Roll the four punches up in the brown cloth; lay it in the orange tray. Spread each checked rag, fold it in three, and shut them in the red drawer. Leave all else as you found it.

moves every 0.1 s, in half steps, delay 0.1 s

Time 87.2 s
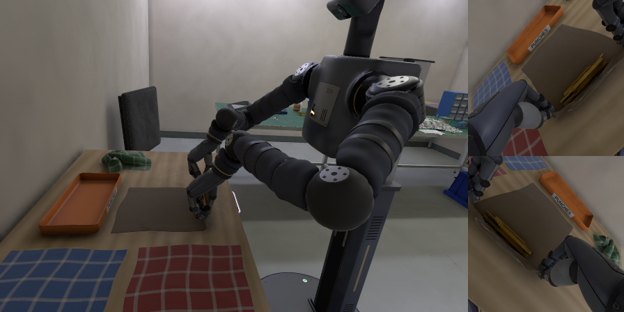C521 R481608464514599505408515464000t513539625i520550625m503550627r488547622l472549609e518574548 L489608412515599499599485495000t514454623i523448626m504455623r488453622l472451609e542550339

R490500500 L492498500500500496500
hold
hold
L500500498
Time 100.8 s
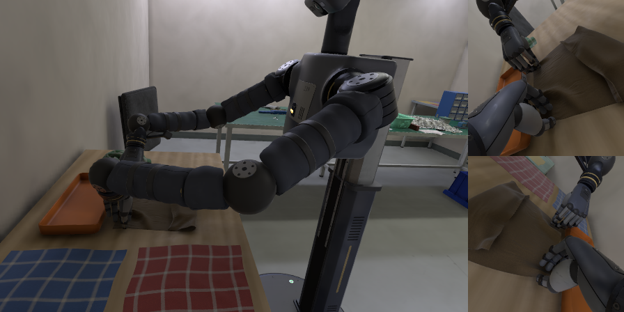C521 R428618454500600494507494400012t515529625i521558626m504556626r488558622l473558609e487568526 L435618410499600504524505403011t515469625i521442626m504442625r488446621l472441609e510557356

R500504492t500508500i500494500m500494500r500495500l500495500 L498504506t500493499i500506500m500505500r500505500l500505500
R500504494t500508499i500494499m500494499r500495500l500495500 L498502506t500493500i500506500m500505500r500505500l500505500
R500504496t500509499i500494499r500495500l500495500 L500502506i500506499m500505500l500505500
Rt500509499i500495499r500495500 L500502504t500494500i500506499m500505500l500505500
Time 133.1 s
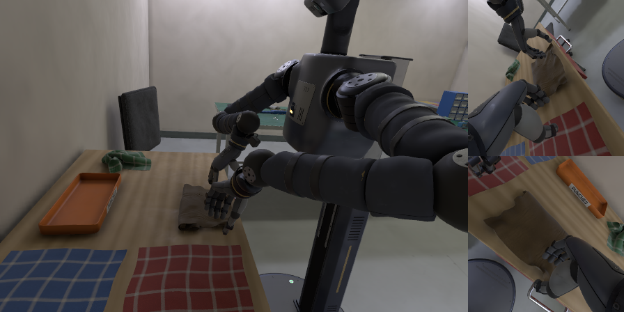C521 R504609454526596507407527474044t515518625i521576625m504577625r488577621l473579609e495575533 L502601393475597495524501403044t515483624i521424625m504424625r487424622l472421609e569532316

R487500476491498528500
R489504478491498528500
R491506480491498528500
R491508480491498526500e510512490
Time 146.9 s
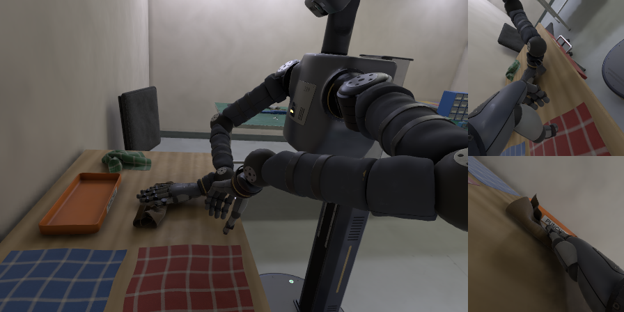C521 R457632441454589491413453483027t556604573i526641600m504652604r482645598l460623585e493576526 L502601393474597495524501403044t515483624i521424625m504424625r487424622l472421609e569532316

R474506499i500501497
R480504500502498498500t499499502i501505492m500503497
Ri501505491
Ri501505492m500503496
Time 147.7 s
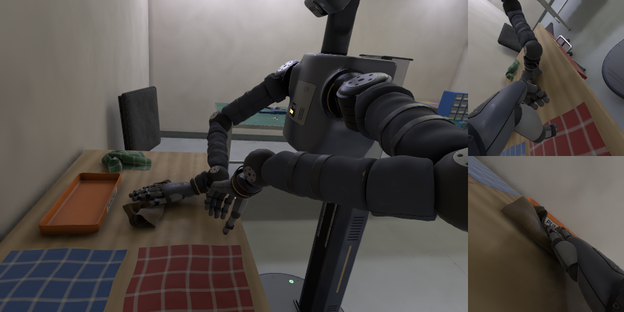C521 R452632441455589490413454481030t555604574i527644596m504654601r482645598l460623585e492574527 L502601393474597495524501403044t515483624i521424625m504424625r487424622l472421609e569532316

hold
R500498500e496494496
R500492500t499500501e494492498
R500484500t498500501e494492502
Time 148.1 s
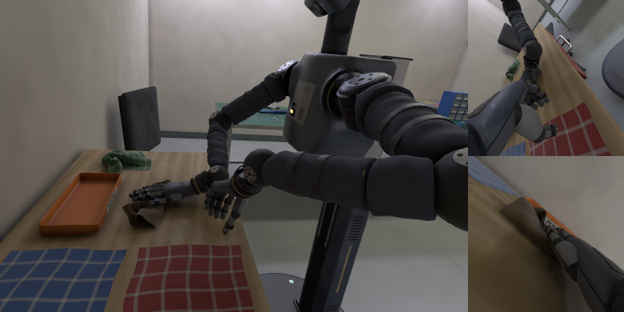C521 R451631441455589490413454481030t555603575i527643597m504653602r482645598l460623585e492574527 L502601393474597495524501403044t515483624i521424625m504424625r487424622l472421609e569532316

R502476500t500501500e494492504
R504470500t501500499e494490504
R508468500500502498500e494490504
R512464500502502492500e492488504
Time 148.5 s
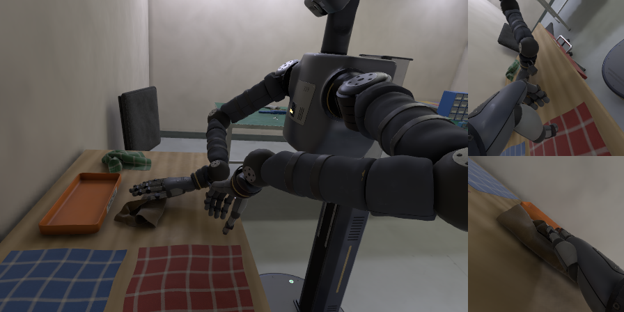C521 R452626441456589490413455481029t555604575i527643597m504653602r482645598l460623585e490572528 L502601393474597495524501403044t515483624i521424625m504424625r487424622l472421609e569532316

R518460498502502490500e490484504
R524454499502504486500
R530450499504504482500
R534446497504504480500
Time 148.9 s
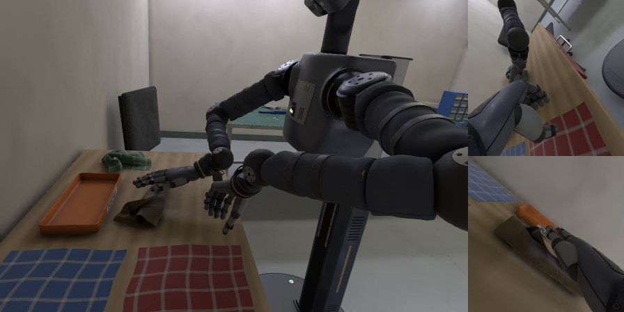C521 R457617441464593493409463483030t555604575i527643597m504653602r482645598l460623585e488569528 L502601393475597495524501403044t515483624i521424625m504424625r487424622l472421609e569532316

R536444497505504478500e484482488
R526462499502504484500e486486490
R510484498
R502498500
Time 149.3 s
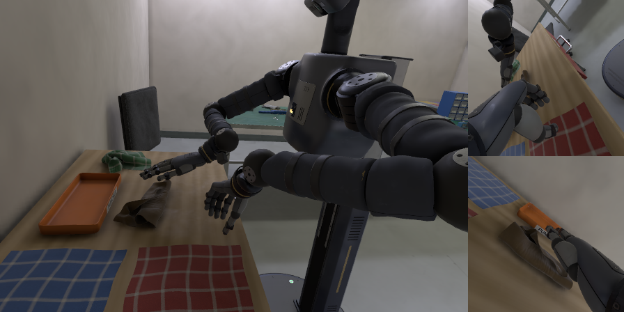C521 R464608440476597496404475485030t555604574i527643597m504653602r482645598l460623585e486565527 L502601393474597495524501403044t515483624i521424625m504424625r487424622l472421609e569532316

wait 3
Rt502500500i499499501
Rt516486508i498493508m500496504r500499501
Rt523459526i496481518m500486512r502491508l501498503
Rt507429542i496472522m500471519r503482515l504494507
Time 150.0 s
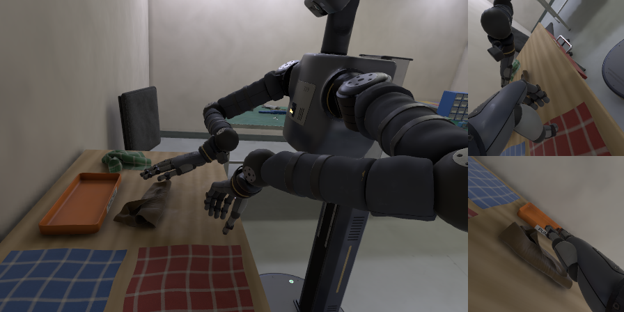C521 R463608440476597496404475485031t559601576i526642599m504653603r482645598l460623585e485565526 L502601393474597495524501403044t515483624i521424625m504424625r487424622l472421609e569532316

Rt467410543i496472518m500462517r504470519l508488512
Rt444421527m500472511r504472515l509487512
Rt452455510i499489505m500483505r502480509l507491508
Rt476476497m500492501
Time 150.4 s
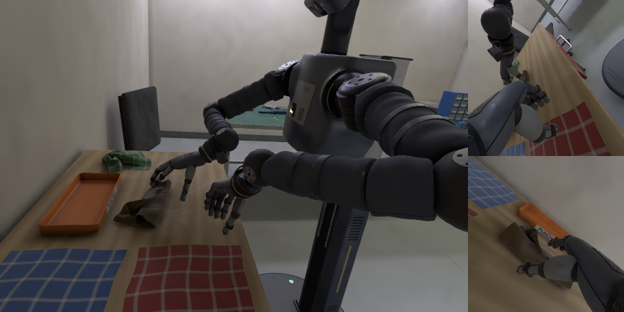C521 R463608440476597496404475485086t545511625i521611622m504614624r486616618l468612596e485565526 L502601393474597495524501403044t515483624i521424625m504424625r487424622l472421609e569532316

Rt488490497m500495500r500497501l502495503
Rt493495498
R490498496502502494500
R474492491502508486500
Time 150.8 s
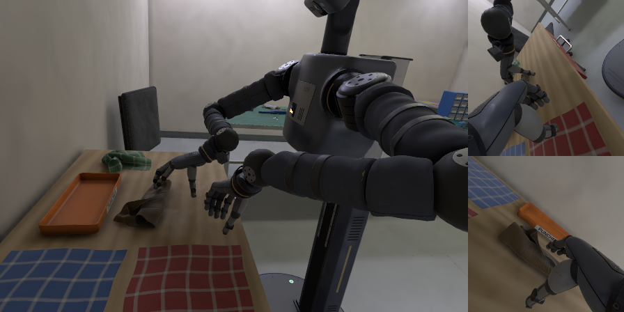C521 R463608440476597496404475485096t519489623i521606624m504606625r487607622l472603603e485565526 L502601393474597495524501403044t515483624i521424625m504424625r487424622l472421609e569532316

R464488487502512480500t499500500
R462488487503512478500
R462488487503512478500
R462488487500512480500
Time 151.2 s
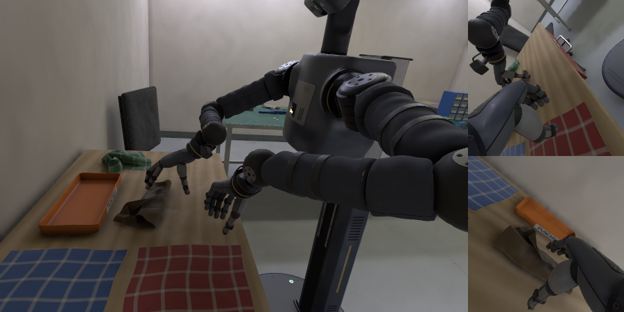C521 R457606438489599499401489492096t515488623i521606624m504606625r487607621l473601604e483564522 L502601393474597495524501403044t515483624i521424625m504424625r487424622l472421609e569532316

R472490491500510486500
R488496496500504494500
hold
hold
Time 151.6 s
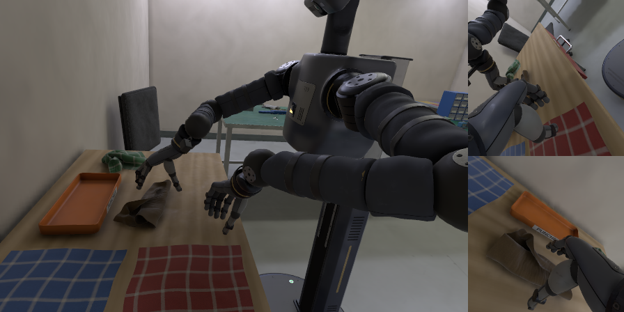C521 R452604436500600500400500498096t515488623i521606624m504606625r487607621l473601604e482562518 L502601393474597495524501403044t515483624i521424625m504424625r487424622l472421609e569532316

R498500496500500498500
R481500472500498490500e491488472
R461500445500496482500e485480444
R454500437500496482500
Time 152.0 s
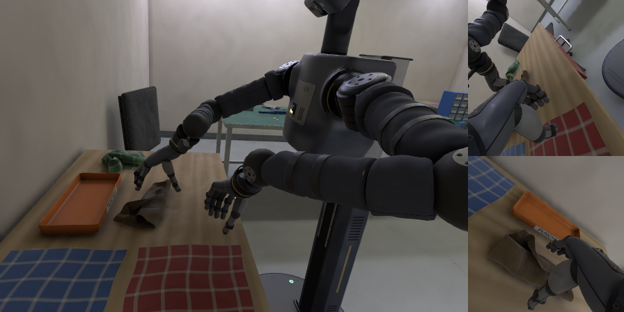C521 R451604434503600500400503497096t515488623i521606624m504606625r487607621l473601604e481561515 L502601393474597495524501403044t515483624i521424625m504424625r487424622l472421609e569532316

R459502443500496484500
R471502457500498488500
R481502472498498492500
R488508482
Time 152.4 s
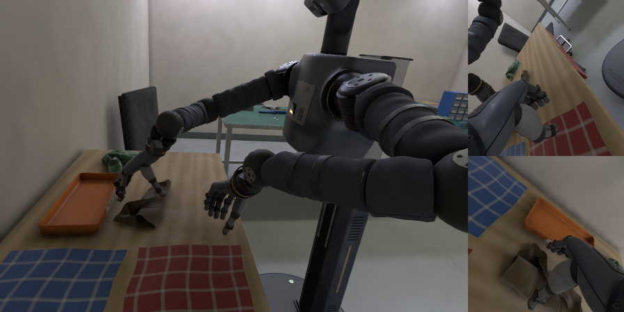C521 R442605422516599501401516495096t515488623i521606624m504606625r487607621l473602604e479558501 L502601393475597495524501403044t515483624i521424625m504424625r487424622l472421609e569532316

R494516488500500500500
R498526490
R500530494
R500526496
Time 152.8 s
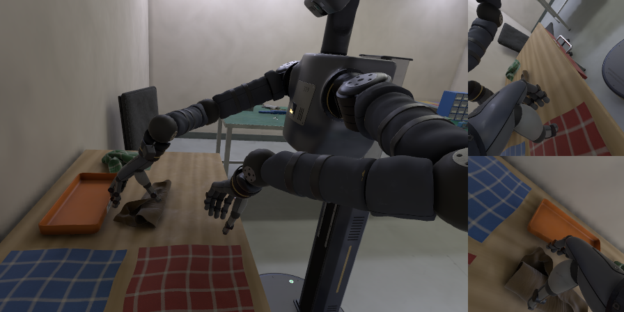C521 R441608418517598501402517494096t515488623i521606624m504606625r487607621l473602604e480558497 L502601393474597495524501403044t515483624i521424625m504424625r487424622l472421609e569532316

R500518498
R508510500
R518504502
R526500505
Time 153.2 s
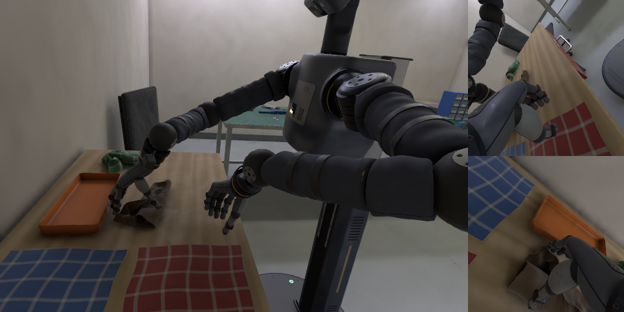C521 R441613418517599501402517494096t515488623i521606624m504606625r487607621l473602604e481560497 L502601393474597495524501403044t515483624i521424625m504424625r487424622l472421609e569532316

R530498505
R530498505e500500512
R528496507
R528492505
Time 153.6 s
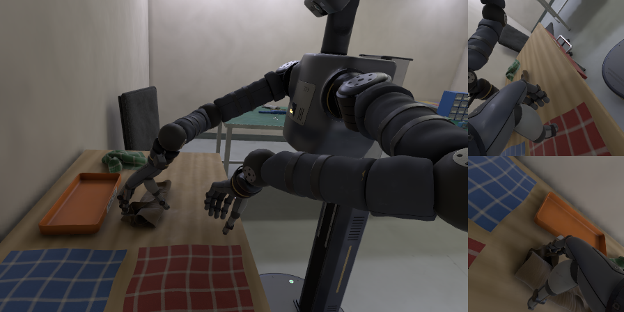C521 R447612418517599501402517494096t515488623i521606624m504606625r487607621l473602604e482562499 L502601393474597495524501403044t515483624i521424625m504424625r487424622l472421609e569532316

R530494505
R526496505
R524502505
R524504505
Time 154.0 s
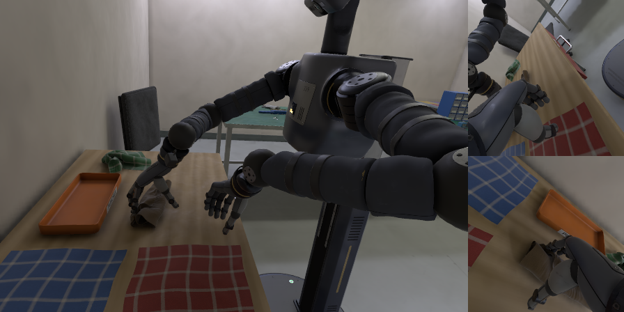C521 R453611420517599501402517494096t515488623i521606624m504606625r487607621l472602603e482562501 L502601393475597495524501403044t515483624i521424625m504424625r487424622l472421609e569532316

R524504505
R524504505
R526502503
R526502505
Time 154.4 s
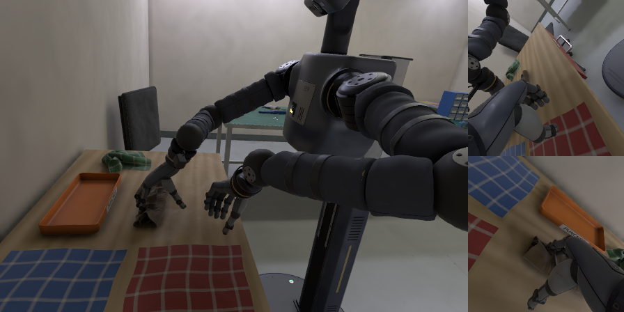C521 R459612420517599501402517495096t515488623i521606624m504607625r487607621l472602603e483564503 L502601393475597495524501403044t515483624i521424625m504424625r487424622l472421609e569532316

R526502505
R528502505m499499501
R526502505
R526500505m500499501
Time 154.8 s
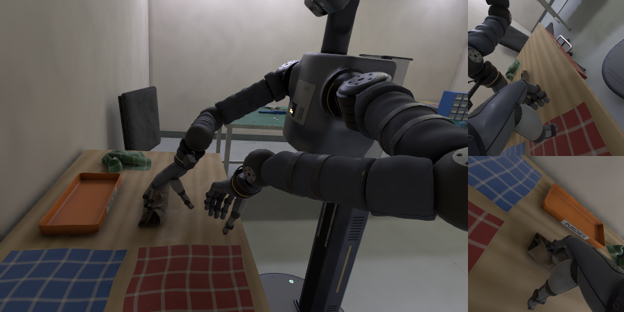C521 R463612421517599501402517494096t515488623i521606624m504607625r487607621l472603603e484566504 L502601393474597495524501403044t515483624i521424625m504424625r487424622l472421609e569532316

R526500505e500500504
R524500505
R524500505i499499500m500499500
R522502503
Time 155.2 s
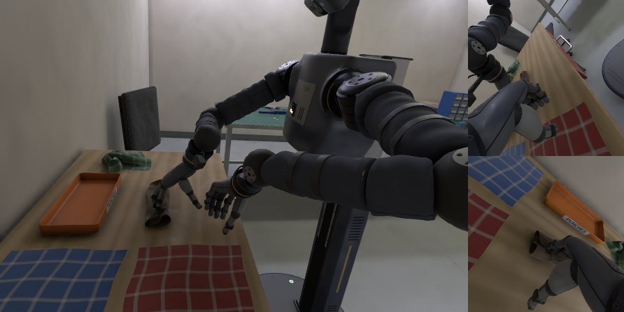C521 R470612422517599501402517494096t515488623i521606624m504607626r487607621l472603603e484567504 L502601393474597495524501403044t515483624i521424625m504424625r487424622l472421609e569532316

R520500502
R516494502
R512486502
R510476500
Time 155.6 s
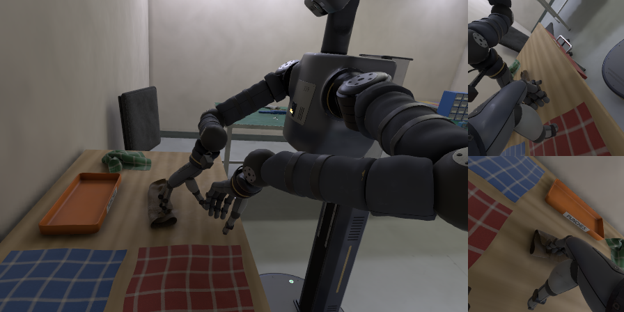C521 R474612423517599501402517495096t515488623i520606624m504606625r487607621l472603603e485568505 L502601393474597495524501403044t515483624i521424625m504424625r487424622l472421609e569532316

R508470500i501500500
R504480500
hold
hold
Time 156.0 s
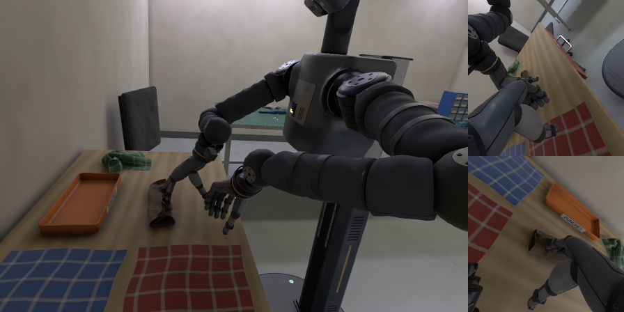C521 R476607423517599501402517494096t515488623i521605624m504606626r487607621l472603603e484567504 L502601393474597495524501403044t515483624i521424625m504424625r487424622l472421609e569532316

hold
hold
hold
R484496514500498504500
R469492527500496510500
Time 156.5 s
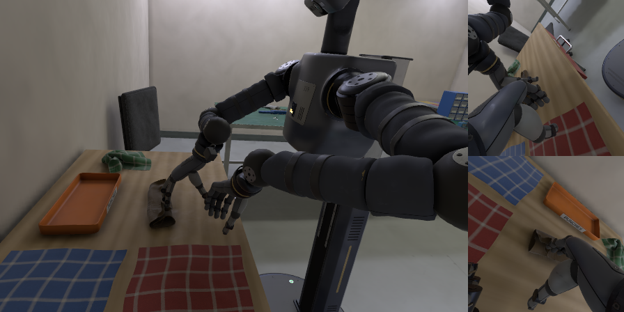C521 R475607423517599501402517494096t515488623i521606624m504606626r487607621l472603603e484567504 L502601393474597495524501403044t515483624i521424625m504424625r487424622l472421609e569532316

R463492531500496512500
R463494531498496512500
R463494531498496512500e491484540
R463494529500496512500
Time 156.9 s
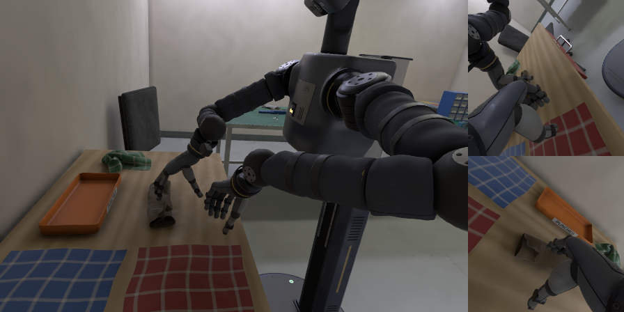C521 R468605429509600501401509491096t515488623i521606624m504606626r487607621l472603603e483565512 L502601393474597495524501403044t515483624i521424625m504424625r487424622l472421609e569532316

R461492529500496512500
R465494529498494510500
R480496519
R494498506500500502500
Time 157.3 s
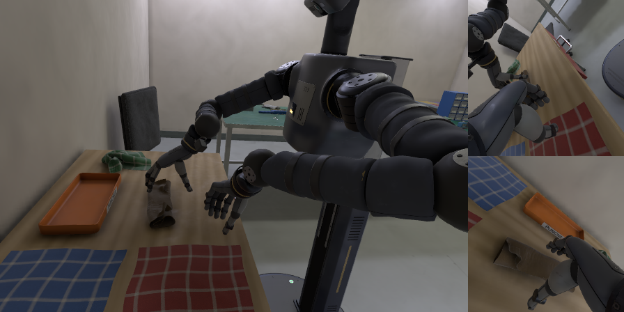C521 R459604435501600500401501488096t515488623i521606624m504606626r487607621l472603603e482562520 L502601393474597495524501403044t515483624i521424625m504424625r487424622l472421609e569532316

hold
hold
R500500500
hold
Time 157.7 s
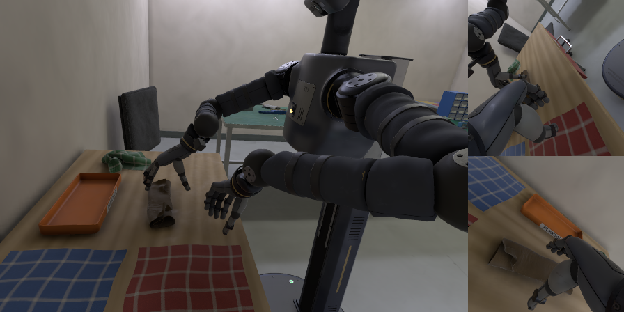C521 R458604436500600500401500488096t515488623i521606624m504606626r487607621l472603603e482561521 L502601393474597495524501403044t515483624i521424625m504424625r487424622l472421609e569532316

hold
hold
hold
hold
hold
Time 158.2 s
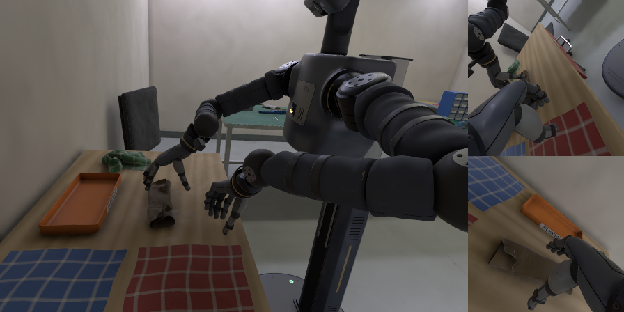C521 R458604436500600500401500488096t515488623i521606624m504606626r487607621l472603603e482561521 L502601393474597495524501403044t515483624i521424625m504424625r487424622l472421609e569532316

hold
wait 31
R492510500500492500500t500506502i500494502m500497500r500496500l500497502
R482518502500486500500t500508502i500491502m500495500r500495500l500496502
R480522502500486500500t500507501i500492501r500495500l500496502
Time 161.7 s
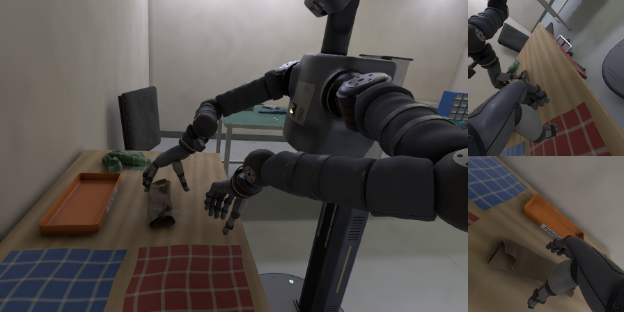C521 R458605436500600500401500485096t515489623i521605624m504606626r487606622l472603603e482561521 L502601393474597495524501403044t515483624i521424625m504424625r487424622l472421609e569532316

R482520502500486500500m500496500r500495500l500498501
R488520500500490500500m500496500r500495500
R492522500500494500500t500501500i500499500m500499500
R494522500500496500500t500507501i500497501m500499500
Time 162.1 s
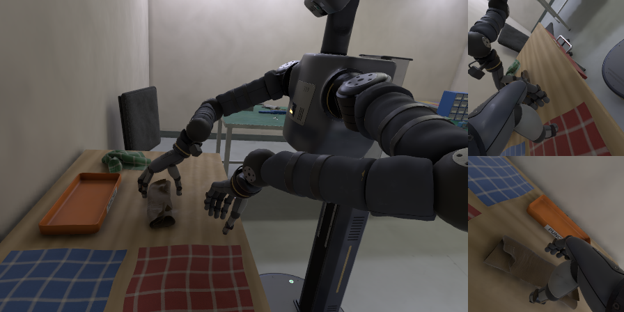C521 R454610436500600500403500475086t515496624i521596625m504599625r487598621l473597606e482561524 L502601393474597495524501403044t515483624i521424625m504424625r487424622l472421609e569532316

R496522500t500501500i500501500m500498500
R496522500500498500500t500499500
R498522500e502502500
R498520500
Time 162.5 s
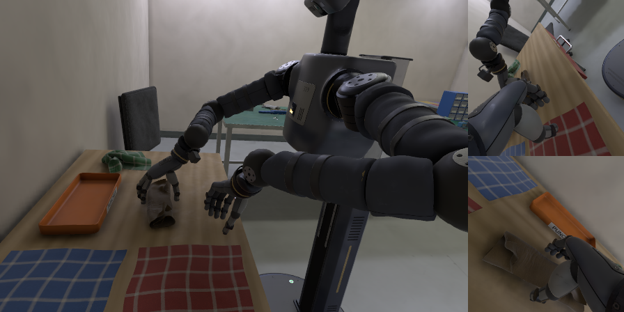C521 R453615436500600500404500473084t515498625i521597626m504597625r487597621l473597606e483563524 L502601393474597495524501403044t515483624i521424625m504424625r487424622l472421609e569532316

R498518500
R500514500
hold
hold
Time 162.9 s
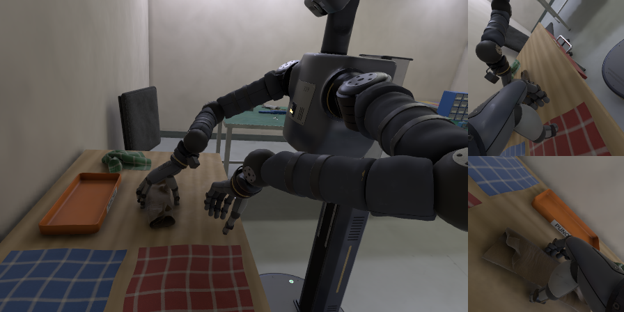C521 R452618436500600500404500473085t515497625i521597625m504597625r487597621l473597606e484564524 L502601393475597495524501403044t515483624i521424625m504424625r487424622l472421609e569532316

Rt500503500i500496500m500496500r500495500l500496502
Ri500495500m500495500l500495502
Rt500503500i500495500r500495500
Rt500503500i500495500m500495500r500495500l500495502
Rt500503500i500495500m500495500r500495500l500495501
